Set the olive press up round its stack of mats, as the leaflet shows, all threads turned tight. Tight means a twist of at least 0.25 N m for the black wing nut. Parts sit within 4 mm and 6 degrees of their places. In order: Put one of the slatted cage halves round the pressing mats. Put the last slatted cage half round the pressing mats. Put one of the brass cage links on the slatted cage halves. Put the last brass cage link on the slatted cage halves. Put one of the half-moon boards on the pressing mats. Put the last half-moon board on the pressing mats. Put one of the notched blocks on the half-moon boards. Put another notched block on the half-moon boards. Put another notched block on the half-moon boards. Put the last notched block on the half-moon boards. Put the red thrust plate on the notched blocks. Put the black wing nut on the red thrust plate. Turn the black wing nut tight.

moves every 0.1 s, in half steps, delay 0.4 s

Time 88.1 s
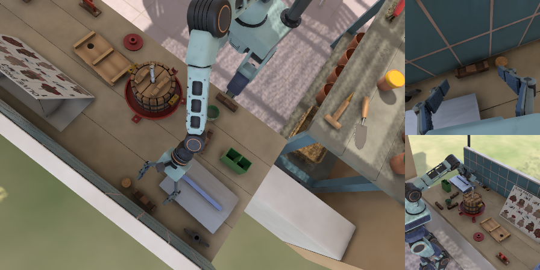C573 R492739257453571448426500567122e528632360

R480530476
R474544466500498500500
R470544465
R473540470
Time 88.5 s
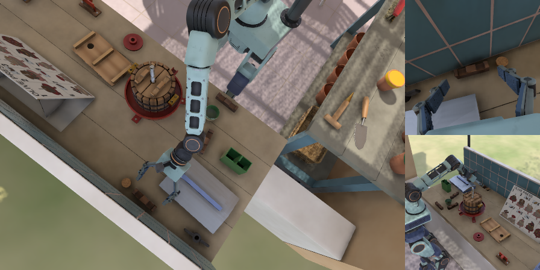C573 R491740257453571447425500567121e528634360

R480530476
R491516486
hold
hold
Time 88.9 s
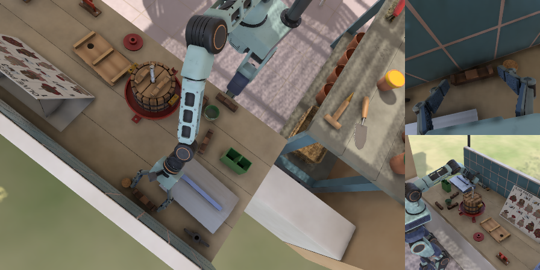C573 R485749250453571447425500566122e528647356

hold
R498500500500498500477
hold
hold
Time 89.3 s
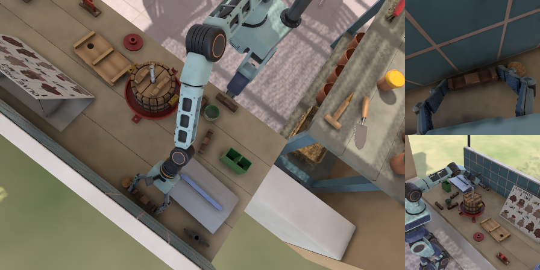C573 R484751248453571447425500566122e529650355

hold
hold
hold
R500496500
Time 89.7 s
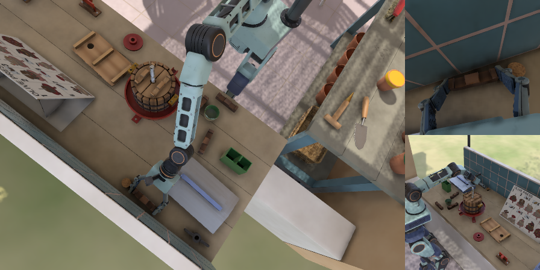C573 R484751248454571447424500565110e529650355

R500478500
R502452502
R506424509
R511404518
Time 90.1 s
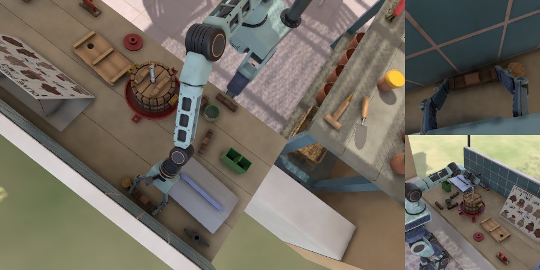C573 R484751248454571447424500565109e529650355

R518394530
R522390541
R524400542
R521410539
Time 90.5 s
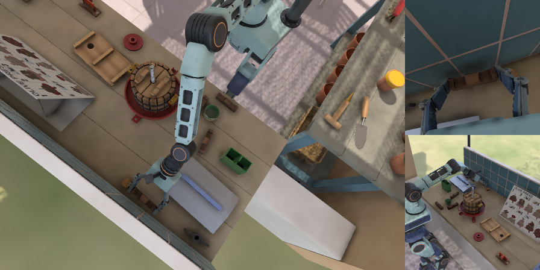C573 R485739249454570446424500565109e528642357

R516434530
R510456520
R504480509
R502494502
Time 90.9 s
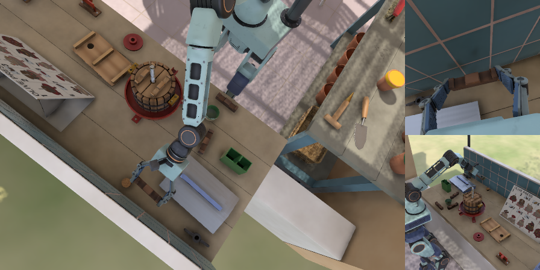C573 R490715258454570446424500565109e529616368

hold
hold
B497498500
B490493500
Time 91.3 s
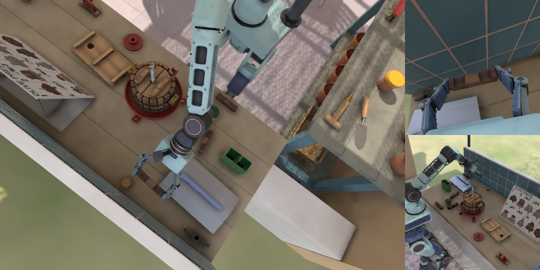C573 R491709261454571447424500565109e530611371

R500498502 B479486500
B468478500
R500496502498500500500 B459472500
B453469500
B451468500
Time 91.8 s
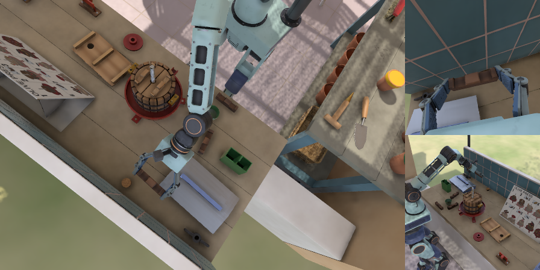C573 R492709264454571447424499565109e531611376

B453468501
B456470501
R500500502 B463475500
B471481500
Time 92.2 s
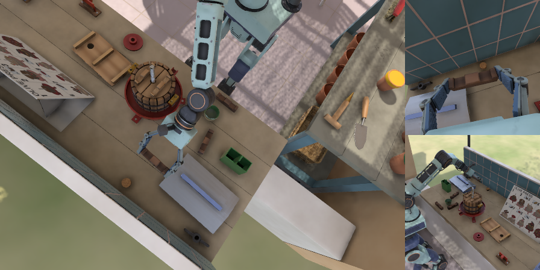C573 R495709286454571446424500565109e535611399

B482488500
B492495500
hold
hold
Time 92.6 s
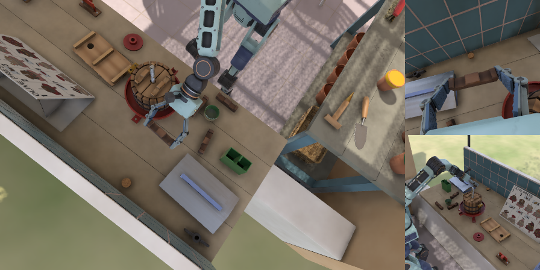C573 R499708308454570446424500565109e538611419

hold
hold
hold
hold
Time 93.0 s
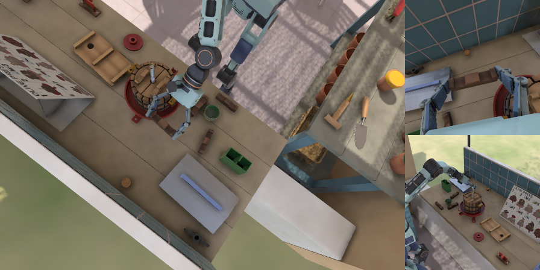C573 R500709311454571446424500565109e538611422

R493484513
R488466528
R480444547500498500500
R473434562
R466430575500496498500
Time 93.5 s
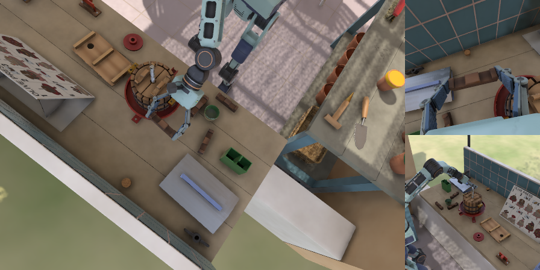C573 R500709311454571446424500565109e538610422

R463440582500494498500
R460466586500494500500
R462496586502494500500
R466530577502496500500
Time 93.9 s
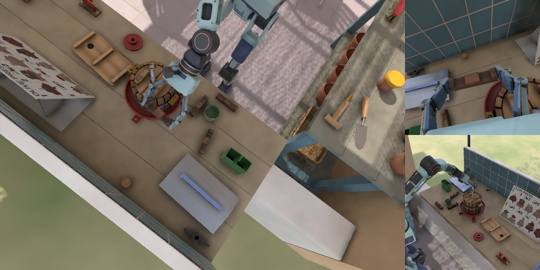C573 R495696323454570446424500564109e539598436

R475550564500496500500e471508533
R488550540500498500500e460520527
R496540520
R503522507
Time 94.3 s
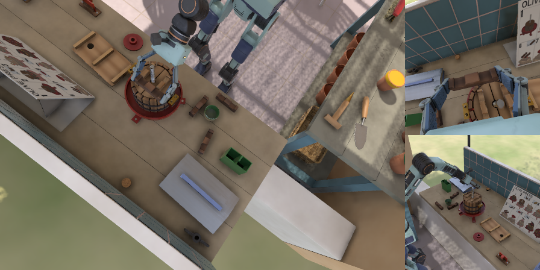C573 R487691341457571444421500561109e539591448

hold
hold
hold
hold
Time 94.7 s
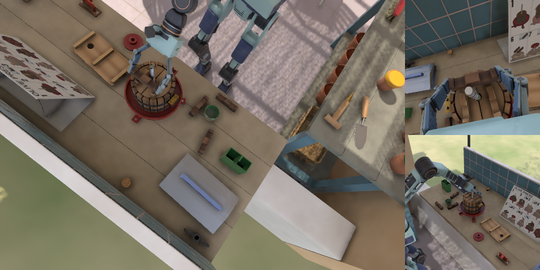C573 R485701349458571443420500560109e532595453

hold
R500502500
R500506498
R502508498
R504508501502498500500
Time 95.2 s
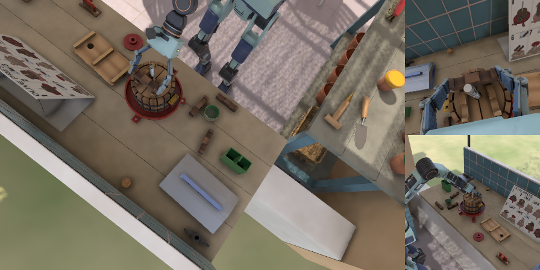C573 R485701349458571443420500560109e532594453

R504508501
R502508500
R500508500
R498508500
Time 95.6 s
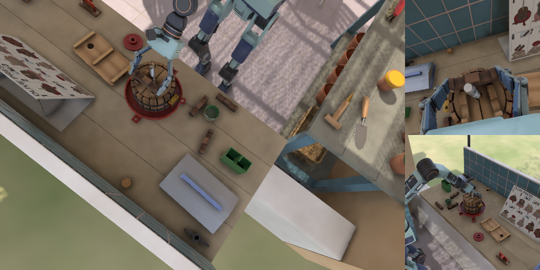C573 R485703349458571443420500559109e532595452

R500508500
R500508500
R500508502
R500508500
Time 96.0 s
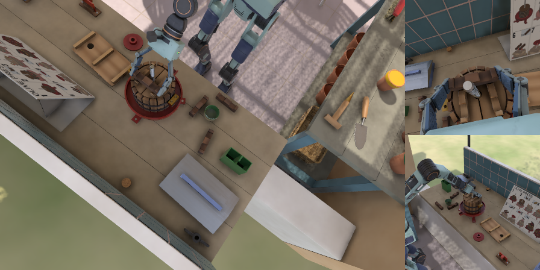C573 R485704349458571444419500559109e530597452

R500508500
R500500500
hold
hold
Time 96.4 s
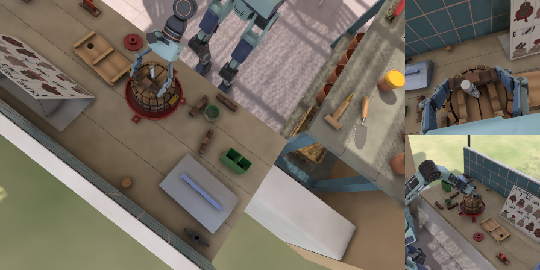C573 R485706349458571443419500559109e529598452

hold
hold
hold
R500500498500500500523
hold
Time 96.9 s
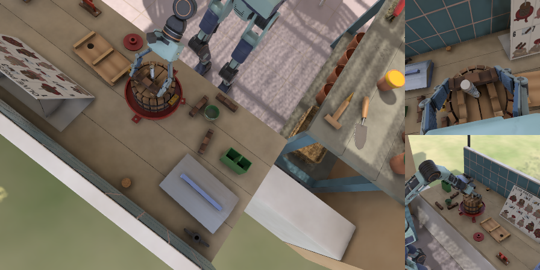C573 R485706349458571443419500559109e529598452

hold
hold
hold
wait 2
R508488512
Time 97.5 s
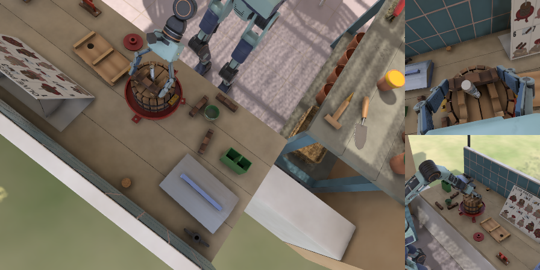C573 R485706349458571443419500559132e529598452

R520472524
R544464535
R568472538
R593492533502500500500
R613514527505500497500
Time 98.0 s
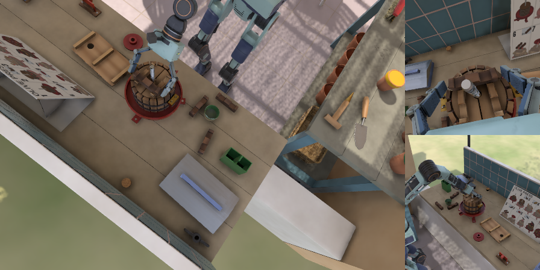C573 R486704350458571444419500559132e532595454

R618530520505502495500
R621538516507502495500
R620544514507500495500
R616546513505500495500
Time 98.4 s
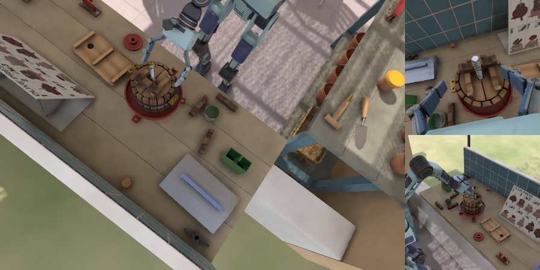C573 R503700358458571444419499559132e539588458

R614548511505500497500
R614550511
R616554511e494546419
R612554512500500498500
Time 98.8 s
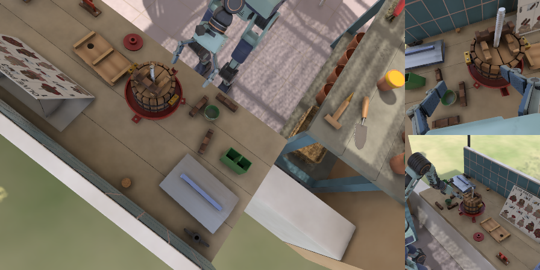C573 R529708361460575447420499560132e541589450

R611554514
R609556514
R592558508
R565558501
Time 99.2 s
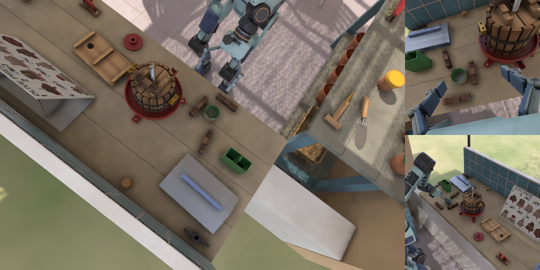C573 R554719364461576448420499560132e541598433

R534552493
R507542487
R496524491
R496508497
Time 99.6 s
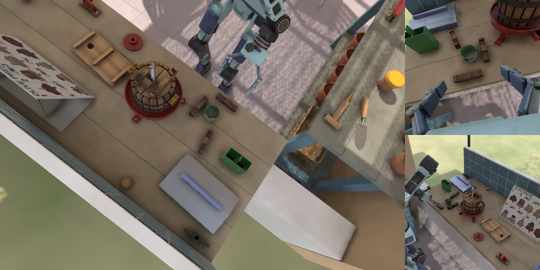C573 R575731365461576448420500560132e548613413

hold
hold
R493514484
R484530470
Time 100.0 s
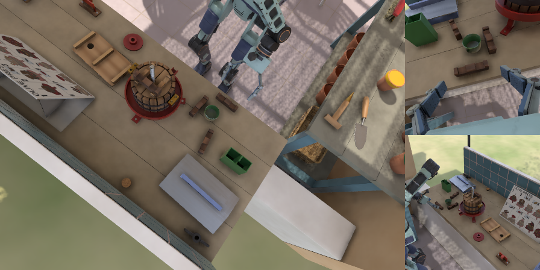C573 R577738364461576448420500560132e548619409

R477542463
R475546462500502500500
R478542469
R482532476
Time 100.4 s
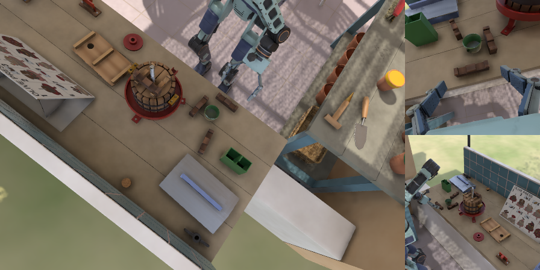C573 R576740361461576448420500560132e547621408

R490516488
R497506495
hold
hold
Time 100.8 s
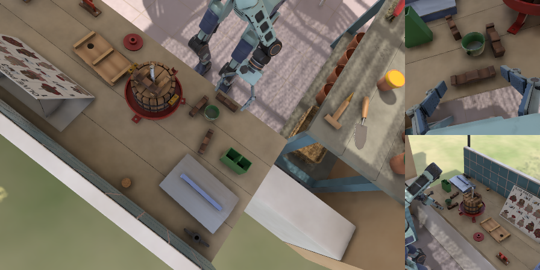C573 R571749354460576449421500561132e546627406

R500500502500500500466
hold
hold
hold
hold
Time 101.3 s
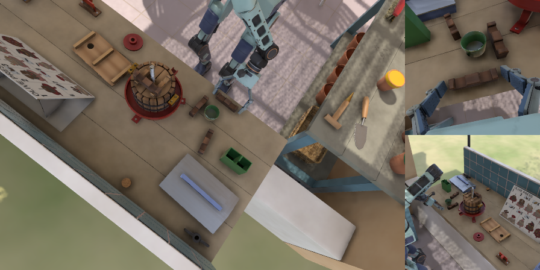C573 R570751353461576449420500561132e545629405

hold
hold
hold
R498486500
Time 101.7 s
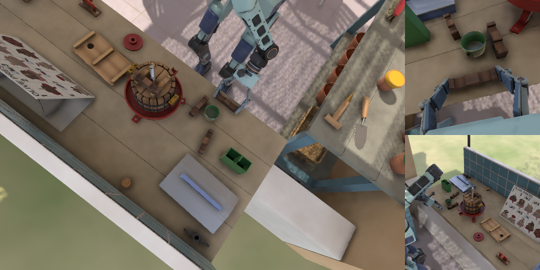C573 R570751353461576449421500561110e545629405

R496464501
R478438506
R452420515e471422563
R428412524
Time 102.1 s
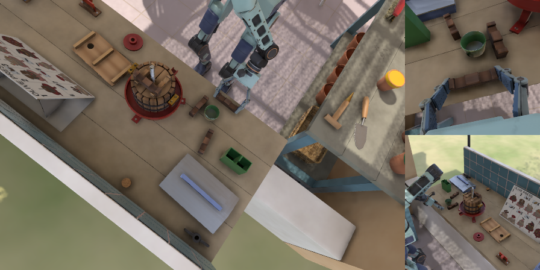C573 R570751353461576449421500561109e545628406

R414414530
R411418529
R403416525500498500500
R399420516
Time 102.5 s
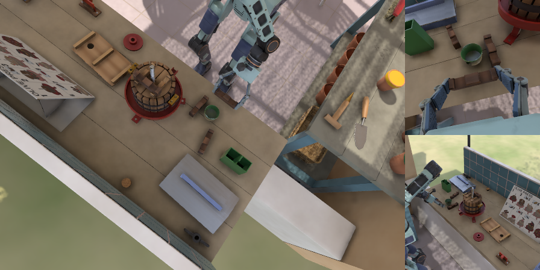C573 R565739355461576449420500561109e542617413

R397424504
R395426495
R394432491
R385440491498500502500
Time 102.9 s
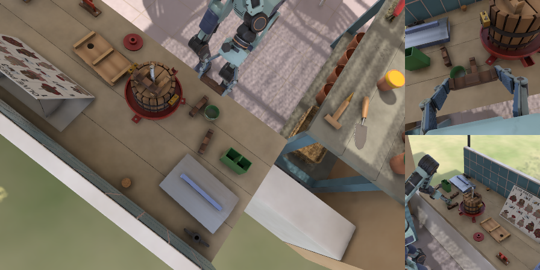C573 R543719362462577448420500560109e540593443

R384450497
R391466503500500502500
R405484503
R433506501
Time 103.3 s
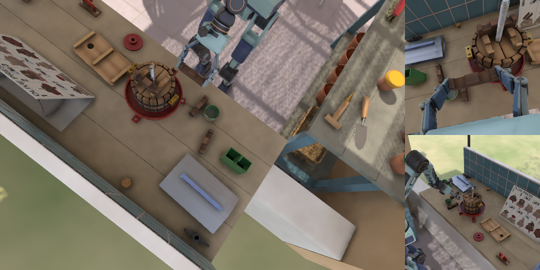C573 R520703361462577449420500560109e546583456

R464522499
R484522497
R496512497
hold
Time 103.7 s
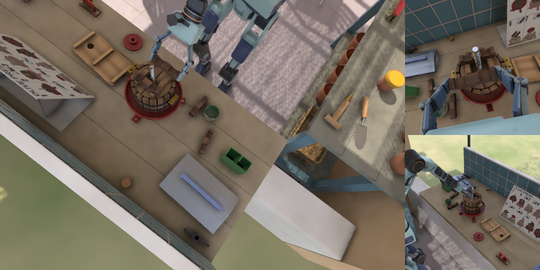C573 R498698361461576448420500559109e545584457

R502500500
hold
R500502500
R500504500
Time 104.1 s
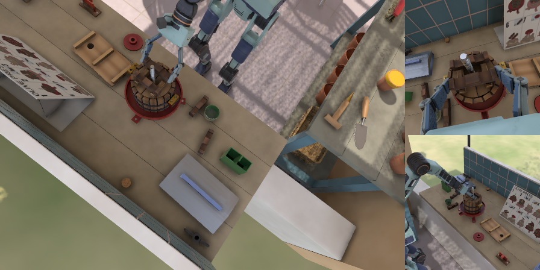C573 R494701361461576448420499560109e541586456

R500506500500498500500
R500506498
R500506498
R500508500
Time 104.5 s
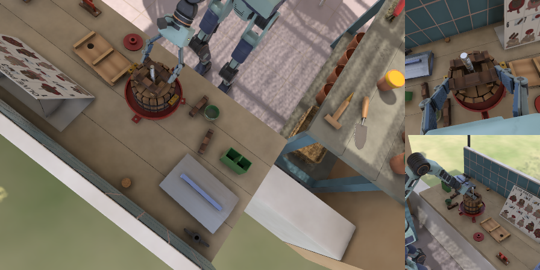C573 R494702361461576448420499560109e540587456

R500508500
R500508500
R500508500
R500510500
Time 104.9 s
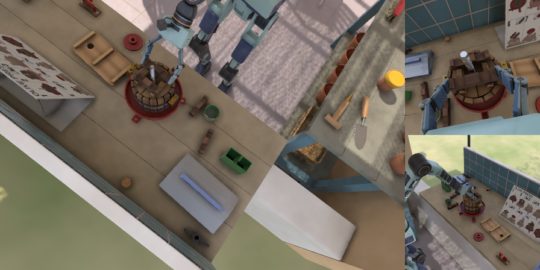C573 R494703361461576448419499559109e539588456

R500508500
R500508500
R500506500
R500500500
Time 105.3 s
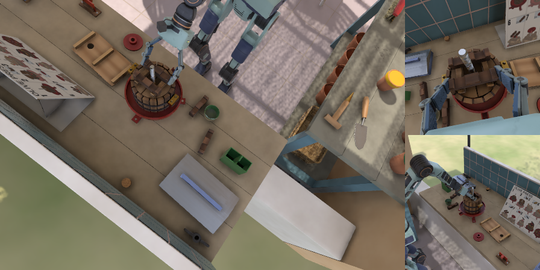C573 R494705361461576448419499559109e537589456

hold
hold
hold
hold
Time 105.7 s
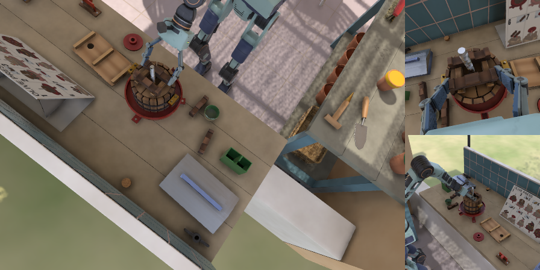C573 R494706360461576448419499559109e536590456

hold
R500500500500500500512
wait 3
R501496504
R511478515
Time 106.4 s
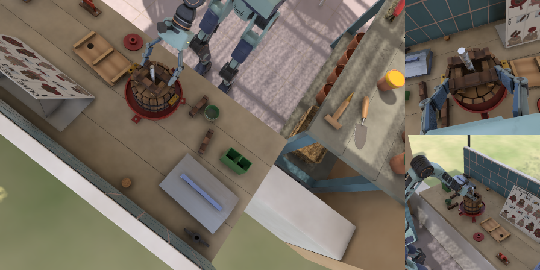C573 R494706360461576448419499559109e536590456

R526462522
R550460514
R572472496
R593494466
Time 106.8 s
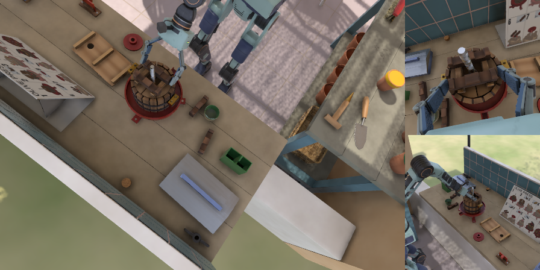C573 R495705361461576448419499559121e538588457

R607516444
R609536434
R605550436
R598566438500498500500
